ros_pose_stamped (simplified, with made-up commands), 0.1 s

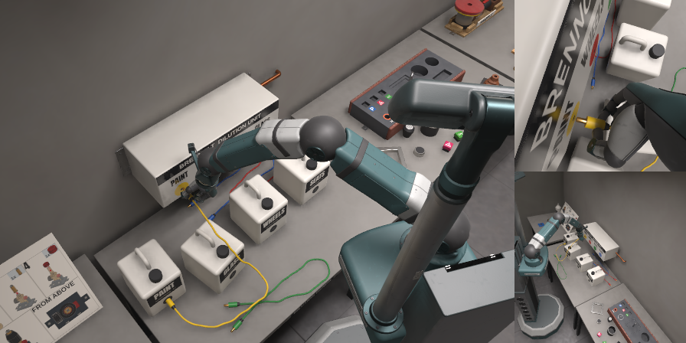R 470 538 271, 10 75 -66, 13 -66 -74, 4, tips 16 32 107, 18 58 108, 6 45 62. Base. Camera -373 544 1469, 59 -16 -79, -25 -97 0
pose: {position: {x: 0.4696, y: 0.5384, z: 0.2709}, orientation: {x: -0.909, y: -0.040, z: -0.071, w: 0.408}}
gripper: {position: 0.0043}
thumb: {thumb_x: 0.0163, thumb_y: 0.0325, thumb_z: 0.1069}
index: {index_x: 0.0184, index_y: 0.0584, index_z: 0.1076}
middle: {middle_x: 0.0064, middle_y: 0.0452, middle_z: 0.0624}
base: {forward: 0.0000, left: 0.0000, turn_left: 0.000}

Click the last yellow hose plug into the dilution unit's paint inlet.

pose: {position: {x: 0.4709, y: 0.5394, z: 0.2667}, orientation: {x: -0.909, y: -0.040, z: -0.071, w: 0.408}}
gripper: {position: 0.0000}
thumb: {thumb_x: 0.0167, thumb_y: 0.0431, thumb_z: 0.1003}
index: {index_x: 0.0205, index_y: 0.0470, index_z: 0.1014}
middle: {middle_x: 0.0064, middle_y: 0.0452, middle_z: 0.0630}
base: {forward: -0.0001, left: 0.0000, turn_left: 0.000}
